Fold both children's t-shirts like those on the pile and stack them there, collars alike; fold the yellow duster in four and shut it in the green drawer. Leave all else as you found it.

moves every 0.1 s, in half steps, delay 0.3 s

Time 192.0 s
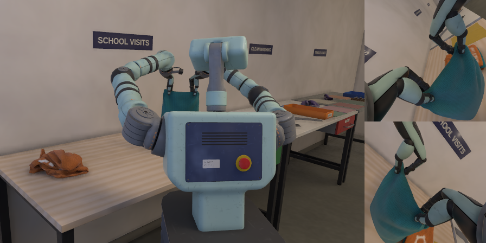C513 R519554645494600508443490581003t516526606i516544606m503541606e589545583 L490554640501599510491510401003t511473606i517458605m501458606e449530551

B517454524
B519450527
B520446529
B521443530
B522440531
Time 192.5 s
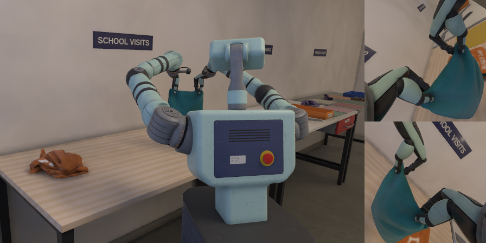C513 R525554656494600508436490576003t517526606i516544606m503541606e600545600 L497554648500599510500510401003t511473606i517458605m501458606e464530556

B523438532
Rt498524491 B524436534
B525434535
B525434535
B525434535
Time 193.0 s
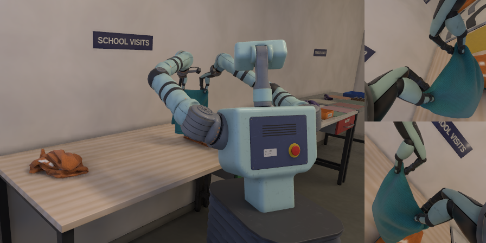C513 R533554671493600507428490568003t517527606i516544606m503541606e611545621 L505554660499599510511510401003t511474606i517458605m501458606e480530564

B525434535
B525434534
B524436534
B523438533
B522440531
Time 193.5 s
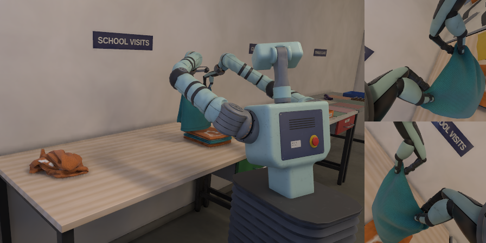C513 R539554691492600506419490558003t518527606i516544606m503541606e623545651 L513554676498599510524510404003t510474606i517458605m501458606e501530577

B521444530
B520447528
B518450526
B517455524
B515459521
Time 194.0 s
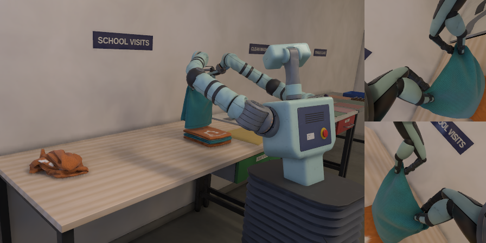C513 R542554710491600504412490547002t518527605i516544606m503540606e632545686 L518554693496599509537510408003t510474606i517458605m501458606e522530594

B513464519
B511470517
B509475513
B507480510
B505486507
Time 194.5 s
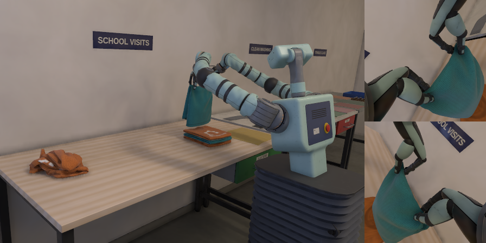C513 R543554722491600504409490539002t519527605i516544606m503540606e634545705 L520554703496600509544510411003t510474606i517458605m501458606e532530604

B502492504
hold
hold
hold
hold
